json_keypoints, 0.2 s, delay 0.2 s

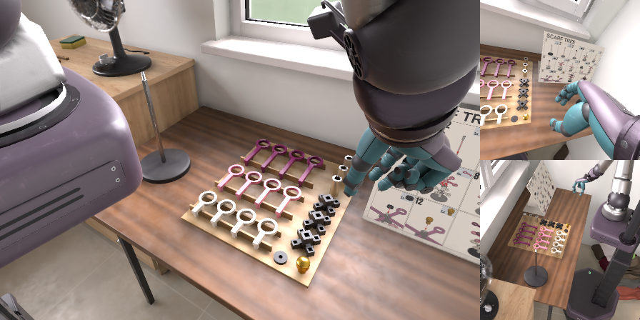R 358 -241 308, -3 24 -97, 94 -31 -11, 36, tips 15 21 124, 24 72 125, 6 72 125, -10 40 66, -21 39 59. Base. Camera 51 -325 563, 55 57 -61, 70 -71 -3
{"arm": {"points": [361.8, -270.4, 424.4, 331.3, -232.7, 311.1, 384.5, -250.2, 304.9], "thumb": [15.1, 20.7, 124.0], "index": [23.8, 71.8, 124.9], "middle": [6.4, 72.3, 124.9], "ring": [-9.6, 40.2, 65.5], "little": [-21.4, 39.2, 59.1]}, "base": [0.0, 0.0, 0.000]}

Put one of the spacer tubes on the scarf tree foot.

{"arm": {"points": [439.8, -220.1, 345.9, 408.0, -165.2, 240.1, 458.8, -188.2, 228.3], "thumb": [15.1, 20.7, 125.0], "index": [23.8, 72.8, 124.9], "middle": [6.4, 73.3, 124.9], "ring": [-9.6, 40.2, 66.5], "little": [-21.4, 39.2, 60.1]}, "base": [0.0, 0.1, 0.000]}
